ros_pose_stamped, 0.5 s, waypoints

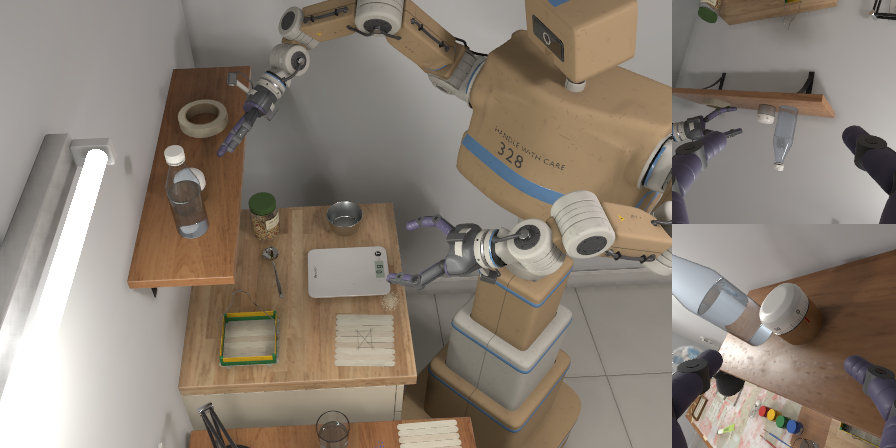R 534 -486 1413, 90 8 -42, -25 -70 -66, 93, tips 0 -55 146, 0 54 147. L 546 -9 1459, 21 -84 -50, 91 35 -22, 88, tips 0 53 147, 0 -52 147. Camera 1166 430 2322, -50 -48 -73, -68 74 -2
right_pose: {position: {x: 0.5342, y: -0.4858, z: 1.4127}, orientation: {x: -0.788, y: 0.302, z: -0.481, w: 0.237}}
right_gripper: {position: 0.0926}
right_thumb: {thumb_x: 0.0000, thumb_y: -0.0551, thumb_z: 0.1464}
right_index: {index_x: 0.0000, index_y: 0.0541, index_z: 0.1470}
left_pose: {position: {x: 0.5462, y: -0.0089, z: 1.4586}, orientation: {x: 0.443, y: 0.743, z: -0.357, w: 0.352}}
left_gripper: {position: 0.0882}
left_thumb: {thumb_x: 0.0000, thumb_y: 0.0527, thumb_z: 0.1465}
left_index: {index_x: 0.0000, index_y: -0.0521, index_z: 0.1470}

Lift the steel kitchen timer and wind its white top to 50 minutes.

right_pose: {position: {x: 0.5564, y: -0.4924, z: 1.3779}, orientation: {x: -0.802, y: 0.033, z: -0.596, w: 0.017}}
right_gripper: {position: 0.0920}
right_thumb: {thumb_x: 0.0000, thumb_y: -0.0546, thumb_z: 0.1463}
right_index: {index_x: 0.0000, index_y: 0.0544, index_z: 0.1470}
left_pose: {position: {x: 0.5696, y: -0.0080, z: 1.4283}, orientation: {x: 0.133, y: 0.861, z: -0.427, w: 0.244}}
left_gripper: {position: 0.0890}
left_thumb: {thumb_x: 0.0000, thumb_y: 0.0521, thumb_z: 0.1465}
left_index: {index_x: 0.0000, index_y: -0.0523, index_z: 0.1470}
